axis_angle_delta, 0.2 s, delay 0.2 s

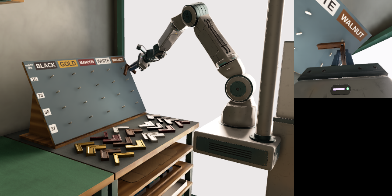R 754 -133 287, 88 2 -47, 35 -70 63, 15. Camera -277 1203 449, 55 -81 -20, -82 -57 1

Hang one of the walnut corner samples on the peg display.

position: 1.7 0.4 -0.7; rotation: -0.07 -0.58 -0.82 0.1; gripper: 0.0
